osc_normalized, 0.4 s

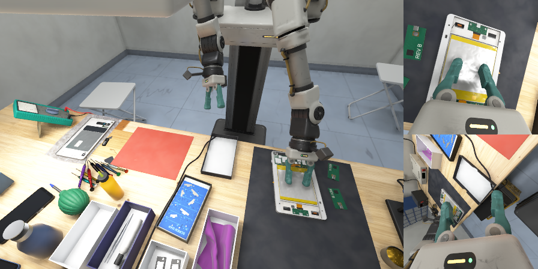R 441 -59 140, 62 18 -76, -50 -66 -56, 72. L 583 226 26, 64 7 -76, 11 -99 0, 30. Camera 915 63 513, -65 -24 -72, -29 96 -5

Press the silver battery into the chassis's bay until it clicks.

[0.001, -0.001, -0.001, -0.002, 0.000, 0.004, -1.00, 0.000, 0.002, -0.023, 0.005, 0.002, 0.003, 0.16]
